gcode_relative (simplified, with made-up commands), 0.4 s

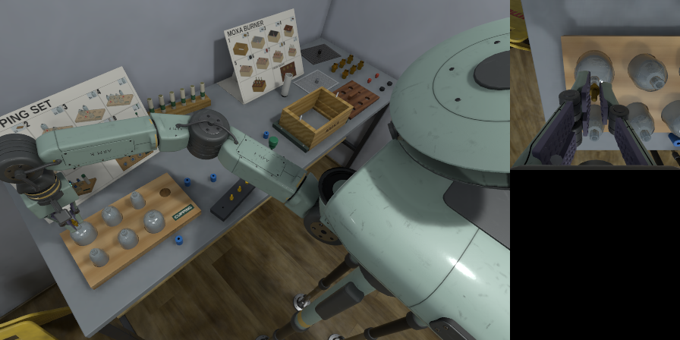R 662 470 935, 1 0 -100, 1 -100 0, 10. Base. Camera 164 408 1610, 39 -48 -79, -68 -73 11

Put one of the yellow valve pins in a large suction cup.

G91 G1 X-0.3 Y0.4 Z-9.2 A0.0 B0.0 C0.0 S8.4
